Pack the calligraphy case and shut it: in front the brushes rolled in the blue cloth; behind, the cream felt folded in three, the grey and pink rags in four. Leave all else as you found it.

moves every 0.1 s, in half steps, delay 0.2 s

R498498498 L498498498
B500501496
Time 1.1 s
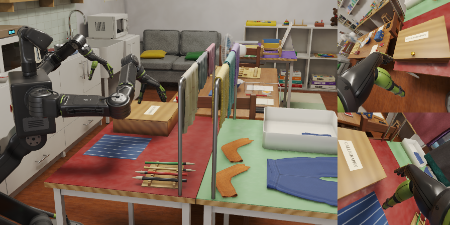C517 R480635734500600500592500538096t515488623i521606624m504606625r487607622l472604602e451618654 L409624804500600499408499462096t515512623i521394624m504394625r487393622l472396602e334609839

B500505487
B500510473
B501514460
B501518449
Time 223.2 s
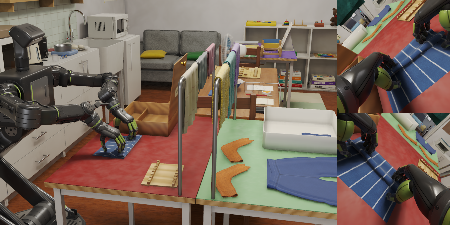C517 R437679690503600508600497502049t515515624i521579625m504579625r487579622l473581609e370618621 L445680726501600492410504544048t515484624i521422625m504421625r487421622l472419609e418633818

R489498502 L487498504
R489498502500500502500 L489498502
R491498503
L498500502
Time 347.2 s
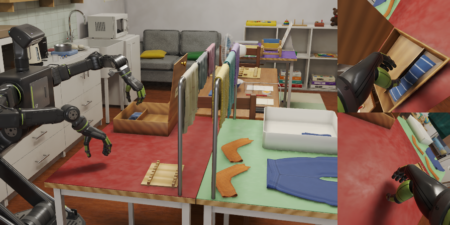C517 R426671658500600500589500546050t515514625i521579626m504580625r488580622l473582609e341616607 L454651784492598518410485542036t514479625i521428625m504428625r488427622l472425609e397609850

hold
hold
hold
hold
hold
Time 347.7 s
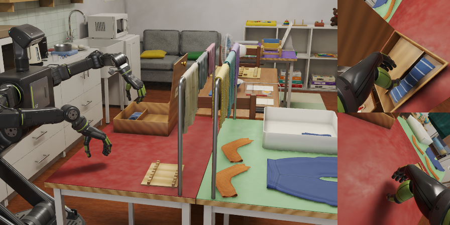C517 R426671658500600500589500546050t515514625i521579626m504580625r488580622l473582609e341616607 L454650783492598518410485542036t514479625i521427625m504428625r488427622l472425609e397608849

L500498502
hold
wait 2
R501482504500504498500 L497490495497498495500m500499500
R503464509501510494500t500501500i500499500l499499500 L495480491491496492500r500499500l500499500
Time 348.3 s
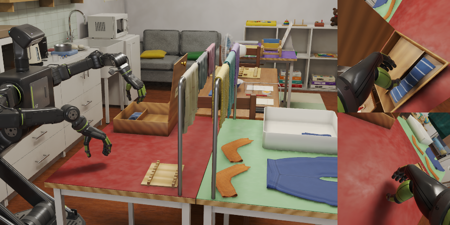C517 R426671658500600500589500546050t515514625i521579626m504580625r488580622l473582609e340616607 L455650783492598518410485542036t514479625i521427625m504428625r488427622l472425609e397608849

R506446515501516492500 L496470485485492490500
R509434520503520492500r500499500l500499500 L495462481482490485500t501501500i500499500m500499500
R512424524504522490500m500499500 L496456473479490482500
R512420524502524488500t500501500i500499500 L497452469477490482500t500502500i500499500m500499500r500499500l500499500
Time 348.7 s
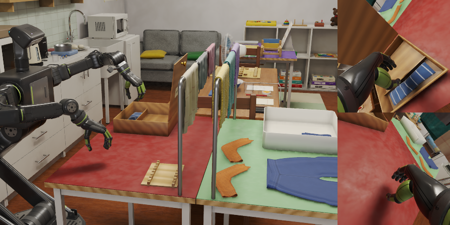C517 R428660661505600501593495536049t515515625i521579626m504580625r488580622l472581609e341613607 L454644779499600509407496538037t515479625i521427625m504427625r488426622l472424610e396608851

R514420525502524488500 L495450467477490482500t500501500i500499500
R516418525504524488500e524466512 L496446465479490480500t500501500i500499500m500499500r500499500l500499500
R516418527504522486500e522464512 L497446459483492481500t500501500
R516422527503518482500m500499500r500499500e522466514 L499446455488496484500i500499500m500499500r500499500l500499500
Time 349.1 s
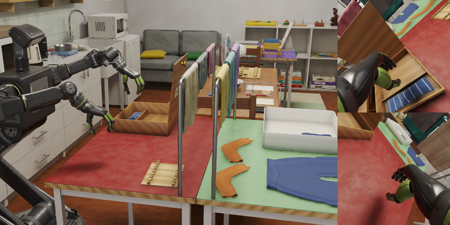C517 R432641667516599502597484516048t515515625i521578626m504579625r488579622l473581609e345607609 L455632770515598491406517529040t515480625i521426625m504426625r487425622l472423610e395607851

R520422528503516480500 L499442453492498485500t500501500
R520422528503514482500 L500440451494498485500t500501500i500499500m500499500r500499500l500499500
R522422530505514483500 L500440447493498483500t500501500
R523422530505514481500l500499500 L503440446493498483500t500501500i500499500m500499500r500499500l500499500e525466457
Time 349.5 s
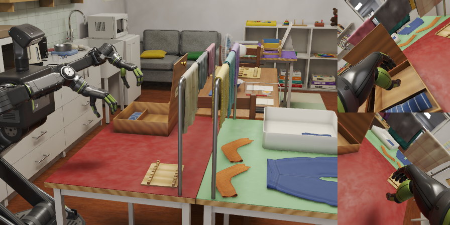C517 R437624674529596502596471504047t515515625i521578626m504578625r488578622l473581609e350600612 L456620760527595486408530525042t515481625i521425625m504425625r487424622l472422610e400602846

R523424530503514480500 L503438444495498483500t500501500e523462455
R523422530503516482500 L504434440495498483500t500501500i500499500m500499500r500499500l500498500e527464448
R525424530503516482500 L504434438492498485500t500501500r500499500e525464445
R527426531503514480500 L504434436492498485500t500501500i500499500m500499500r500499500
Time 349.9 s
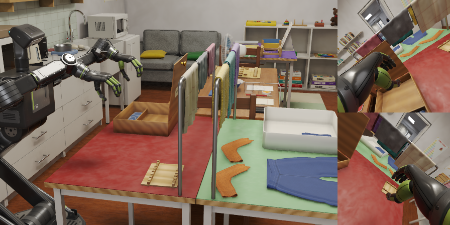C517 R442610679540592502591460494047t515516625i521578626m504578625r488578622l473580609e357593618 L457608749537591483411540523043t515482624i521424625m504424625r487424622l472421610e405595836

R524436528503512484500 L505440442494498485500
R520444526502512486500 L504448448494498487500
R515458519502508488500 L502462464495498491500
R510472514501506492500 L500474476497498493500
